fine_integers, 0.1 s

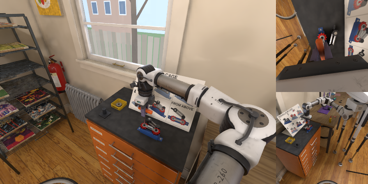R 742 -114 144, 0 0 -100, 77 -64 0, 15. Base. Head -8 33. Camera 257 -12 593, 83 -12 -55, -14 -99 0
74185,-11374,14360,28463,13275,-1,1512,0,0,0,-1382,5771

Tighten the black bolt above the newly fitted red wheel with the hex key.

74162,-11468,14160,30929,5178,109,0,-10,2,0,-1377,5776
